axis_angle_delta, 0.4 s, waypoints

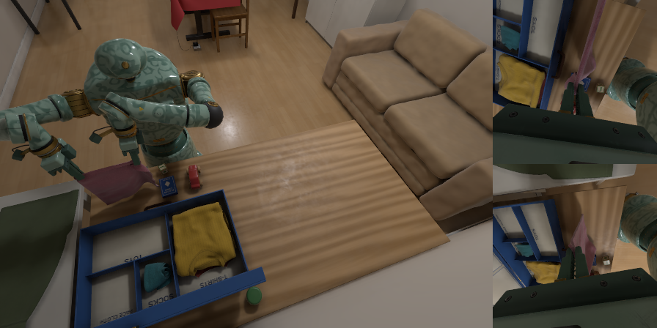R 507 -211 1008, 17 13 -98, -97 -13 -19, 4. L 497 -29 1007, 20 -11 -97, -98 -10 -19, 6. Base. Camera 1028 187 1677, -51 19 -84, 30 95 4

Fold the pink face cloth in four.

right position: -0.4 0.1 3.3; rotation: -0.14 -0.38 -0.91 6.9; gripper: 0.2
left position: 0.0 0.1 3.3; rotation: 0.91 -0.08 0.41 0.5; gripper: 0.4
base: 0.0 0.0 0.0
